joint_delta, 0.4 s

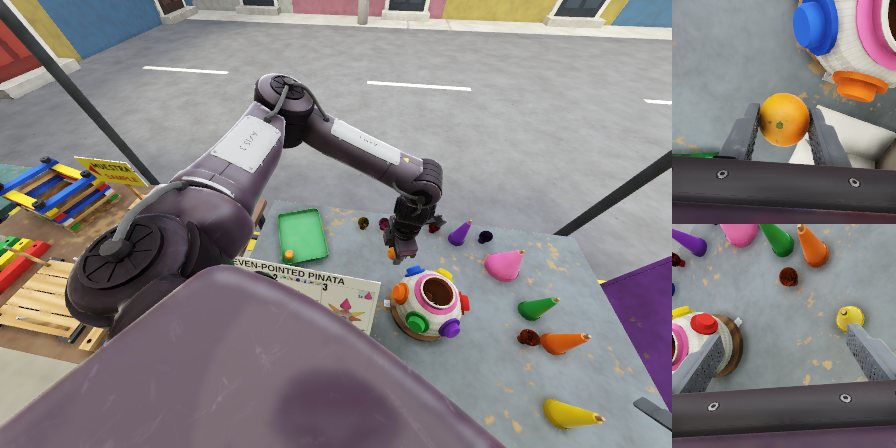R joints 74 115 -89 127 -39 6 115, 398 -401 1089, 54 26 -80, -10 -92 -37, 110. L joints 93 30 -114 98 -66 -1 111, 469 118 979, 2 -1 -100, -72 -70 -1, 42. Torso joints 864. Base. Head 40 54. Camera 111 45 1566, 45 38 -81, 64 -77 0

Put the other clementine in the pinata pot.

R501502504503496501502500 L513323535427468545459498 T498 B500500500
